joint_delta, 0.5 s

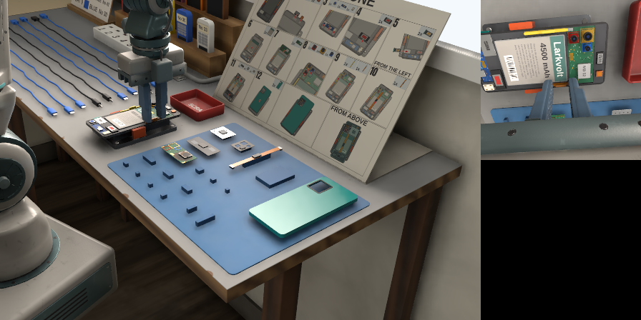R joints 15 2 12 130 0 49 105, 397 -18 41, 0 0 -100, 95 -31 0, 20. Torso joints 389. Camera -329 -668 509, 73 46 -50, 55 -84 3

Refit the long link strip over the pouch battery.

R521493480481503526336495
